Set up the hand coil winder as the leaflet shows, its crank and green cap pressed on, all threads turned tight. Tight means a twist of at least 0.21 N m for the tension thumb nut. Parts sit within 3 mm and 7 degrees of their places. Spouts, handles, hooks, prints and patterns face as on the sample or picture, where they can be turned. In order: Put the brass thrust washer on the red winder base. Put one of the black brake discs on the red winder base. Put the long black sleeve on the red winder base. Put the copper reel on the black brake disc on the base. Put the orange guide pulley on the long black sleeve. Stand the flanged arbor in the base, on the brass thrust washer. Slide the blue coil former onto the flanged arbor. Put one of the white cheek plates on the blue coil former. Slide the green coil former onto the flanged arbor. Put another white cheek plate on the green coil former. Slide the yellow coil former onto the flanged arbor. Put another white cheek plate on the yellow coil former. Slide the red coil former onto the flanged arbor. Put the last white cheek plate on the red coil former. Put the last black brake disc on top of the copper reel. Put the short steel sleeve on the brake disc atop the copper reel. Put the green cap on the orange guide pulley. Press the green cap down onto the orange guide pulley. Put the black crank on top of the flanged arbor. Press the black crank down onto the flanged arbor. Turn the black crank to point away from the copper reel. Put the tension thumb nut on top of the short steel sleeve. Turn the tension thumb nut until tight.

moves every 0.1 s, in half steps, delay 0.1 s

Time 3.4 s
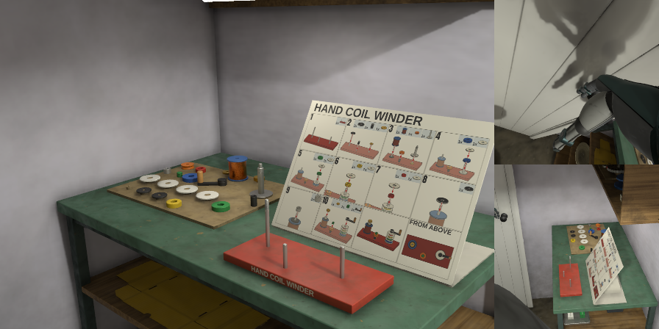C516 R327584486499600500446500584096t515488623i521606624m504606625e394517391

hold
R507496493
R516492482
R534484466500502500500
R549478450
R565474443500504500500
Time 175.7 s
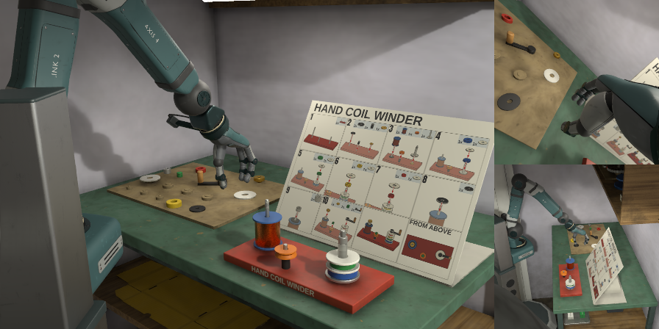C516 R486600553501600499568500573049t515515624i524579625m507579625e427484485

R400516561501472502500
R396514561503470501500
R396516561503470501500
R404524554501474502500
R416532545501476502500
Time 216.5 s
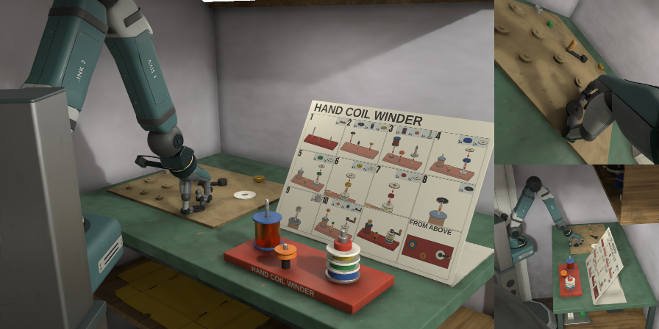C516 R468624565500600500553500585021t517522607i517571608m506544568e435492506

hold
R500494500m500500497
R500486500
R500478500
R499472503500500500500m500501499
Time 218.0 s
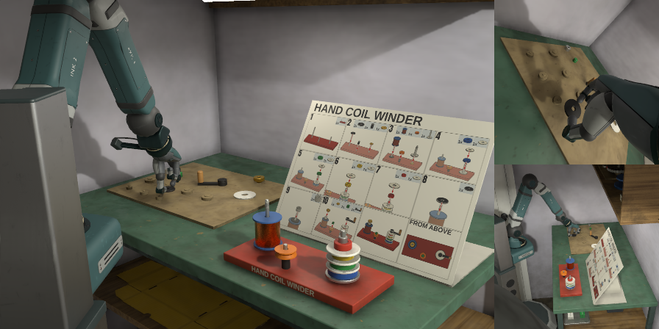C516 R448615582500600500533500595021t517522607i517570608m506545563e426490505

R468510524
R483518512501496502500
hold
hold
R500500500
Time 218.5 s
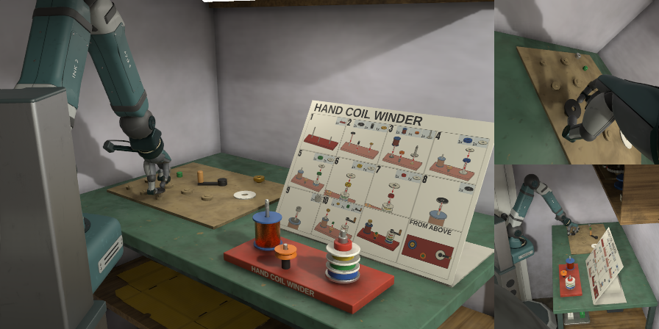C516 R442618586500600500527500596021t517522607i517570608m506545563e425492510

hold
R500500500
hold
R500500500500500500500
R506508498
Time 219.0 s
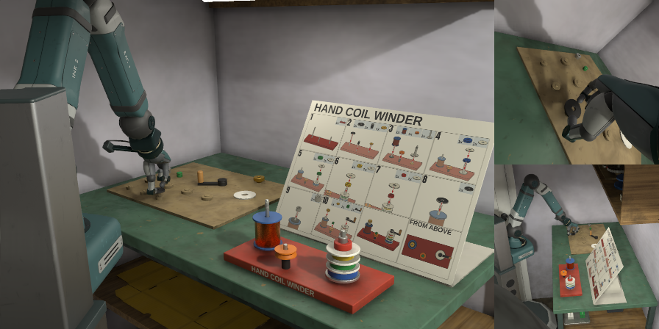C516 R442618586500600500527500596021t517522607i517570608m506545563e425492510

R508514497500502500500
R506514498
R502510499
R500506500
Rt500502499
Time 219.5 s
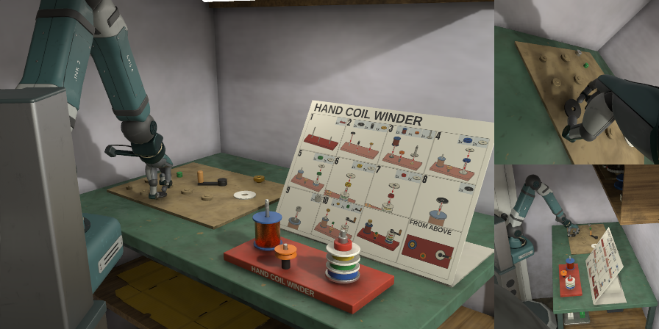C516 R443621586500600500528500596021t517522607i517570608m506545563e426493512

Rt500501500i500499500
Rt500499500i500501500
Rt500496500i500503500
Rt498494500i499506500
Rt499494501i499508500m500499505
Rm500498507
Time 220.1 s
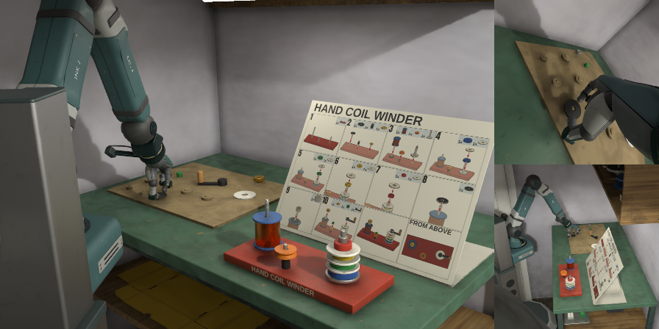C516 R443621586500600500528500596025t517519607i517573608m506545563e426493512

Rm500498508
Rm500500506
Rm500501504
hold
Rm500500502
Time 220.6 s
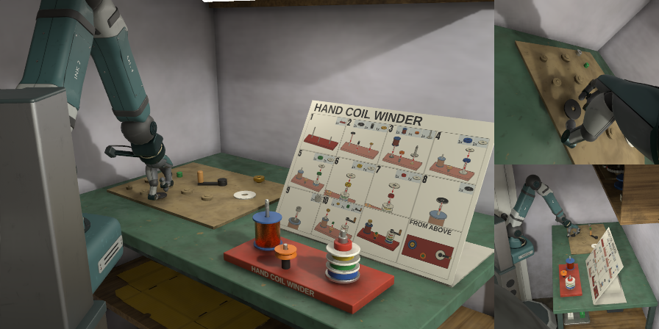C516 R443621586500600500528500596031t516515608i516579608m506543573e426493512

R500498500
R500486500
R502472499
R506462500500502500500
R516462499500504500500
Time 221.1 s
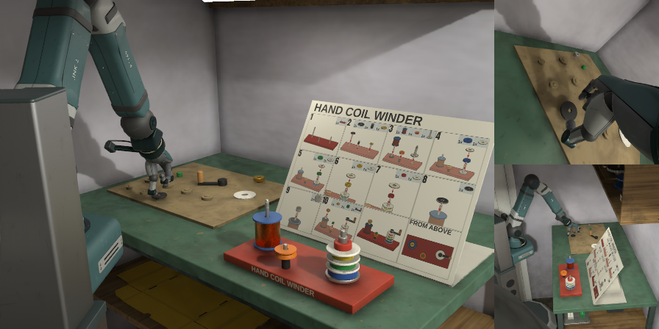C516 R443617586500600500528500596031t516515608i516579608m506543574e425492510

R540476501500508500500
R564490502500514500500i500499500
R580498500500518500500t500503500i500497499m500500499
R591498501500520500500t500501500i500499500m500501500
R595498500500520500500t500502500i500498500m500500499
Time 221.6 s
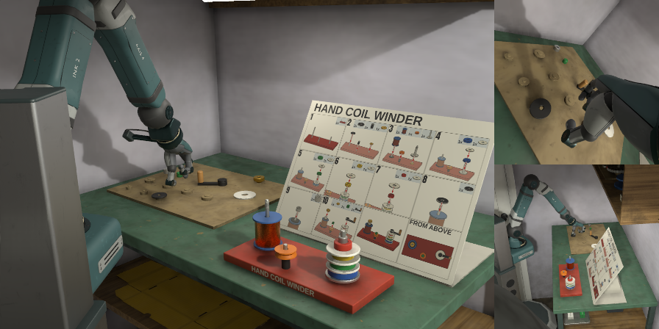C516 R458612586500600500540500592029t516516608i516577608m506543574e428491507

R597500499500518500500t500499500i500499500m500500501
R599498500499518498500t500501500i500497499m500500499
R597498499499516498500t500500499i500500499m500500501
R592498498501516497500i500501500
R586498498502514499500
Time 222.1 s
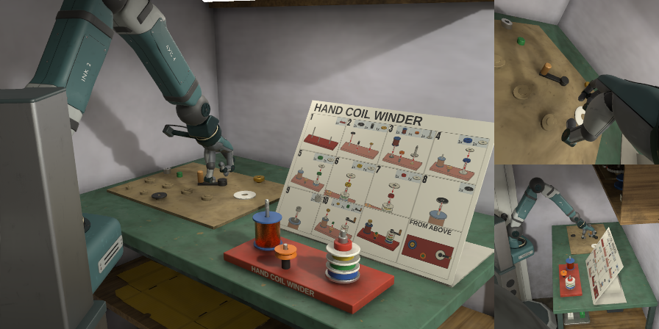C516 R484612587500600500555501584028t516517607i516576607m506544574e437494509

R567500498500512500500
R546500497
R523498499499502498500m500500499
hold
hold
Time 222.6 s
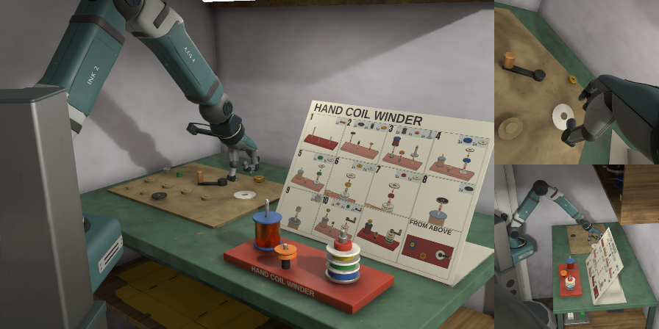C516 R497611587500600499560501580029t516517607i516577607m506544574e444498511

hold
R502514499t499495505i499506506
R502530499
R500544500
R499546498t500498502
R499536498
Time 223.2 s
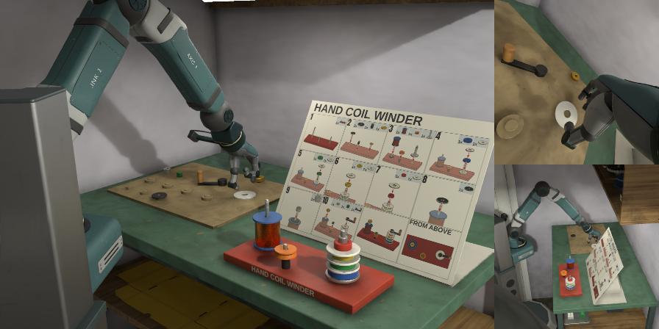C516 R497617586500600499560501580036t515512611i515583613m506543574e446500514

R500524500
hold
Rt501505496i501495495
R500510500t501506495
R500512500i501495495
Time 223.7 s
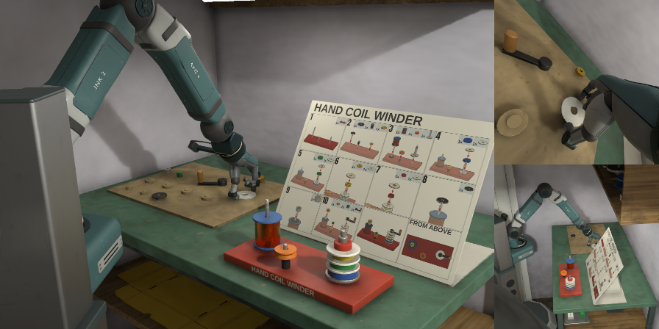C516 R497623586500600500560500580033t516513610i516580610m506543574e448503516

Rt499500501i499499501
R498506501t499501502i500496501m500500498
Ri500495501m500500497
R499508498t500502502m500500497
Rm500500497
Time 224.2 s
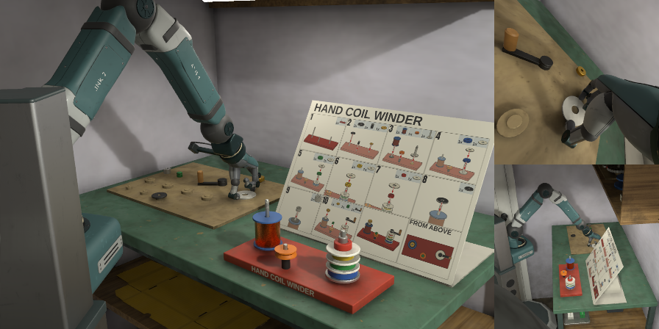C516 R497623587500600500560500580032t516514609i515580609m506544572e448503516

Rm500500497
hold
Rm500500497
R497508499
R497502499
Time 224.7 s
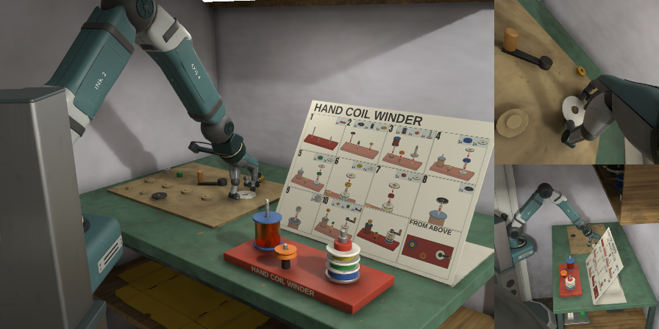C516 R497623587500600500560500580032t516515610i515579610m506544567e448503516

R499496498
R499488498
R498480501t499503499m500501499
R496470499t499504498m500501498
R489466499i500497499
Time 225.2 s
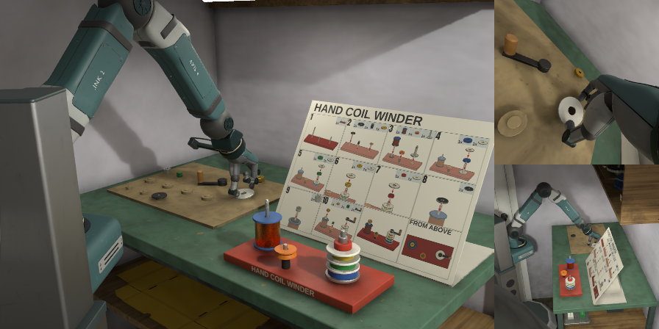C516 R497619586500600500560500580029t515516610i516576609m506544566e447502515

R467476496500496500500t500502499m500500498
R449490492500492500500t501500497i500499498m500499509
R463496496t502501498i501494499
Rt501501498
Rt501504499i501495500
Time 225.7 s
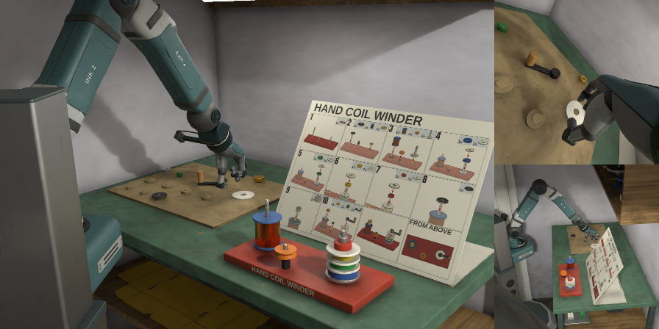C516 R489615585500600500557500582024t516518607i517572608m507543573e442497511

R500500500t501504500i501495500
Rt501504500i501495500
Ri500495500
Rt500504500i500495500
Rt500504500i500495500
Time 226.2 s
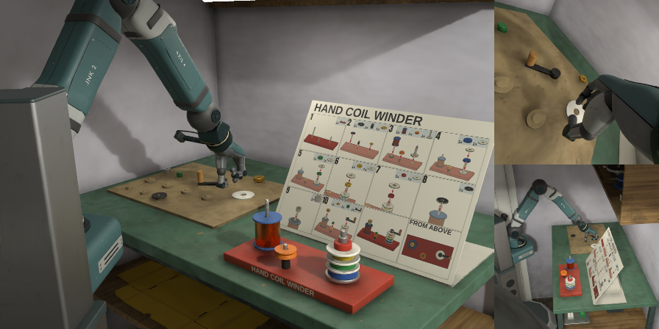C516 R489615585500600500557500582015t517524607i518564608m506544574e441497511

Rt500504500i500495500
Rt501504500i501495500
Rt501504500i501495500
Rt501504500i501495500
Rt500505500i500495500
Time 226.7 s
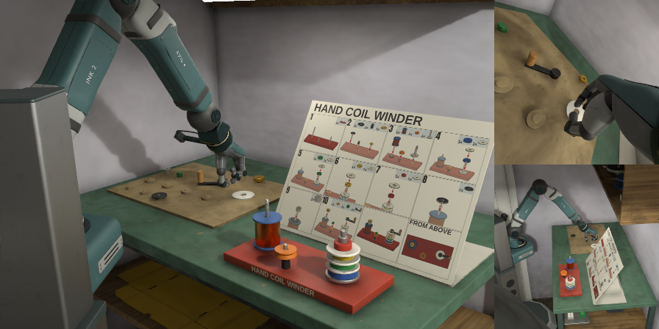C516 R489615585500600500557500582005t518530607i519557608m507544574e441497511

Rt499505500i500495500
Rt499505499
Rt500504499
R503500501t500493499i498514499
R509502501t499481500i497526499
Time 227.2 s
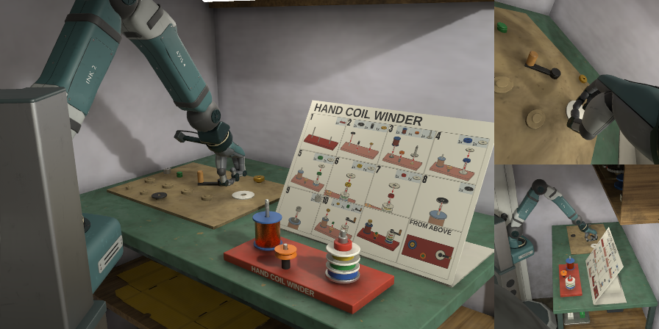C516 R489615585500600500557500582000t517536606i519552608m507544574e441497511

R515502501500502500500t496477507i496529506
R516502503t498483506
R516502503500502500500i499508504
R518502502500504500500
R518502502t500498501
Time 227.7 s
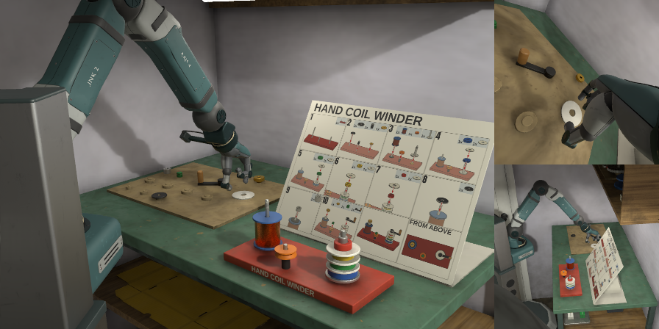C516 R493616586500600500559500581036t515512612i515582614m507544574e444498512

R516502503500502500500
R511500502
R506500500
hold
hold
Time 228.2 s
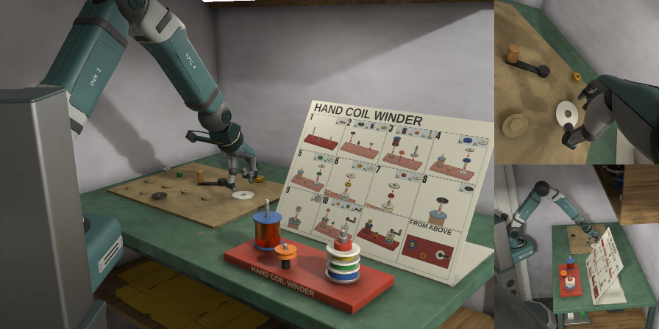C516 R496616586500600500560500580037t515511613i515582614m507544574e445499513

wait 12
R500512500
R501524502
R501526502
R500522500
R499518498
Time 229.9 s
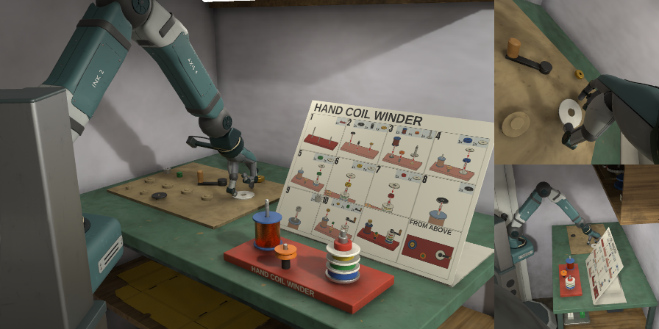C516 R496620587500600500560500580037t515511613i515582614m507544574e446501515

R500514500t501505495i501495494
R502510499t501506494
hold
R500504500t500500502i500500501
Rt499501502i500496501m500500499
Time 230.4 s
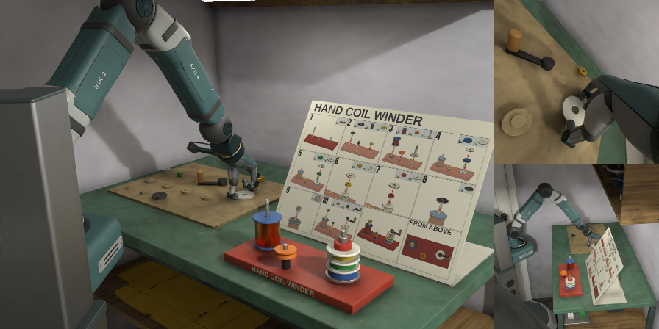C516 R496623586500600500560500580032t516515608i516580608m507544574e447503516

Rt499502502i500495501m500500497
hold
Rt500503500i501496499m500500497
Rm500500497
Rm500500497
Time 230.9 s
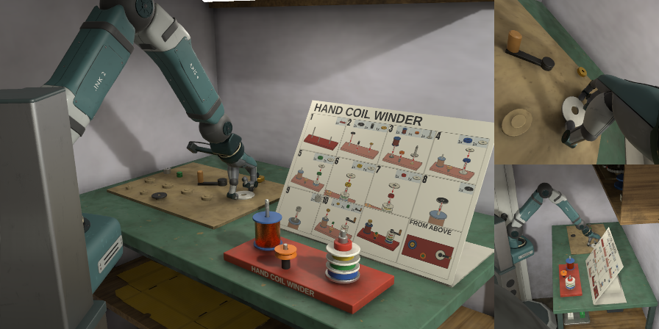C516 R496623587500600500560500580032t515514610i516579610m507544570e447503516

hold
Rm500500497
hold
hold
Rm500500501
hold
hold
Rm500500501
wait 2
R500502500
R500500500
R500496500
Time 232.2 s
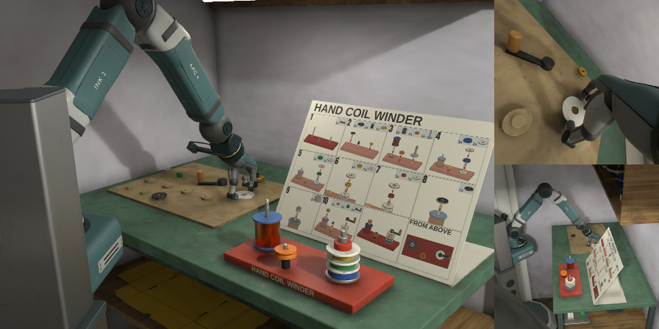C516 R496623587500600500560500580032t515514610i516579609m507544568e447503516

R500494500
R500490500
R500488500
R500488500t500505500i500495499m500500499
R500490500t500506499i500494498
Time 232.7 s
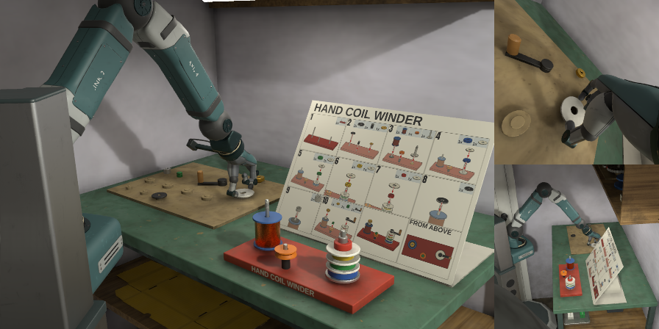C516 R496621587500600500560500580032t515514610i516579609m507544568e447502515

R500492500t500507499m500501498
R500494500i501493498m500501498
Rt500508498i501492498m500501498
Rt500509498m500500498
hold
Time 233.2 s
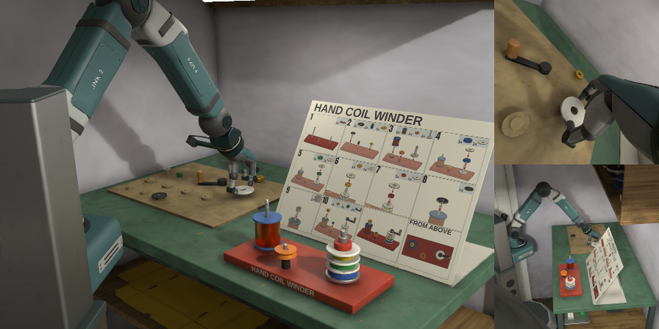C516 R496619587500600500560500580032t515514610i516578609m507545565e446501514

hold
R491496499
R482494496500498500500m500501499
R471494495500496500500
R460496494500494500500
R454500495500492500500
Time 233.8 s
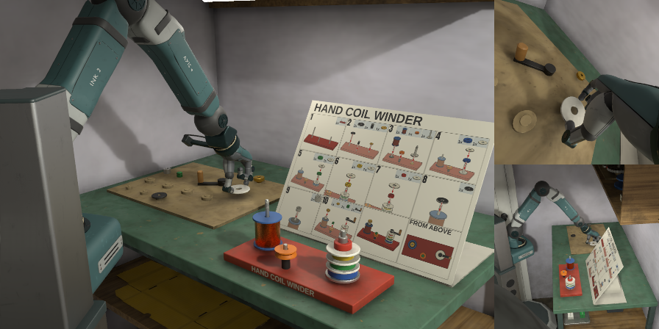C516 R492618586500600500559500581033t515514610i516578609m507545563e444499513

R451500493500492500500
R449500494500492500500
R451500493500492500500
R458502495500494500500
R467502496501496502500
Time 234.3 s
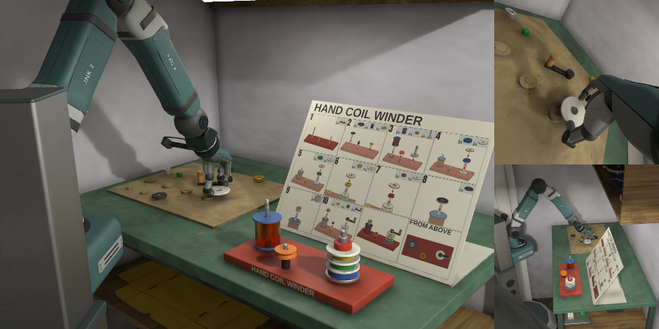C516 R479618584500600500553500585033t515514610i516578609m507546563e438496511

R474504498501496502500
R482506498500496500500
R491504499
hold
hold
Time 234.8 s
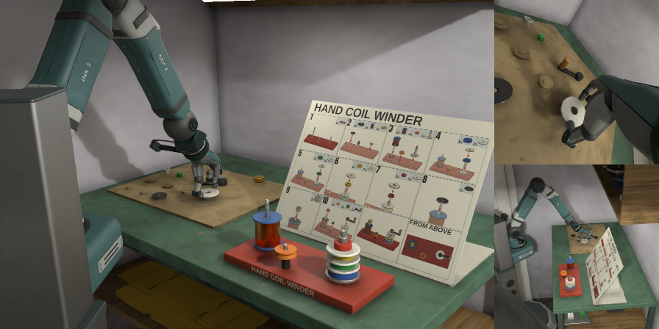C516 R473619583500600500550499587033t515514610i516578609m507546563e436495511

R498502501
R498506501
R500506500
R500506500
hold
R501502502t500507499i501494499
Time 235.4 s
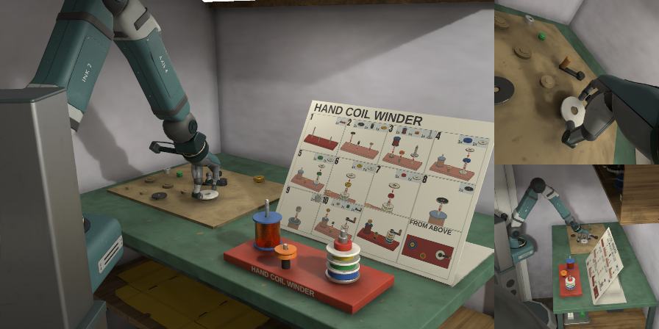C516 R473620583500600500550500587033t515514610i516578609m507546563e437496512

Rt500502500i500498500
Rt500499502i500501502
Rt500497505i500503505
hold
Rt499499503
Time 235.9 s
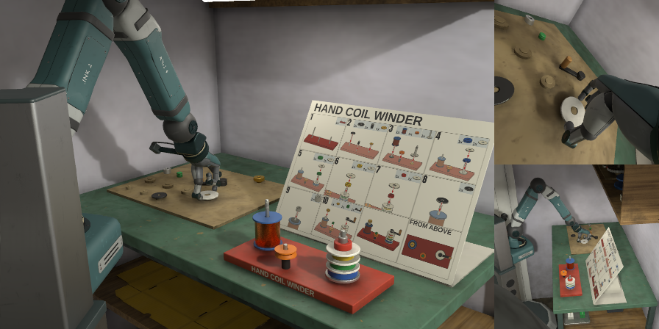C516 R473620583500600500550500587036t515512613i515581613m507546563e437496512

Rt500499502
hold
R500498500t500500501
R500490500
R499480498
R499470498t501500499
R500464500i500501501m500499504
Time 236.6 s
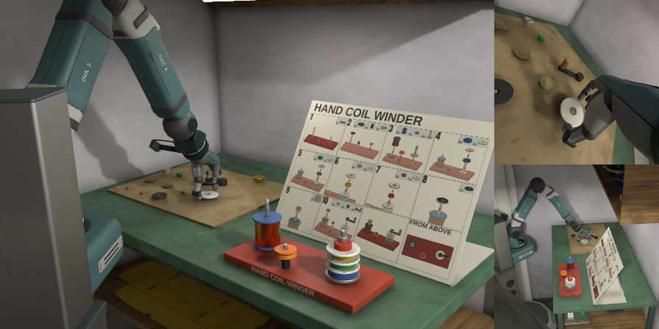C516 R473618583500600501550500587038t515511616i516582614m507546563e436495511

R498468501t500499499i499502502m500500506
R498476501i500502501m500500506
Rm500500506
R500496500m500499505
hold
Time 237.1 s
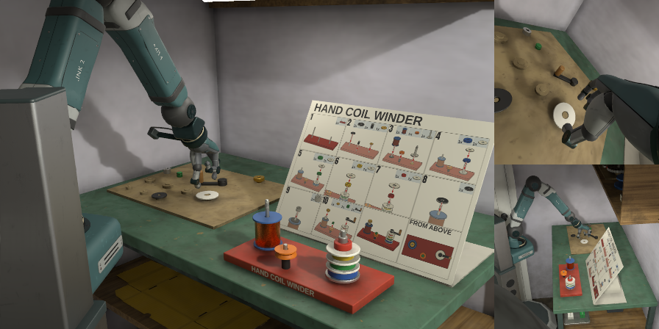C516 R473611583500600500550500587039t515510615i515584616m507545570e433492506

Rm500499502
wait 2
Rt500499500i500501501m500500501
Rt501495504i501506506m499501512
Rt501488508i504514509m498513534
Rt500482508i506515508m499544547
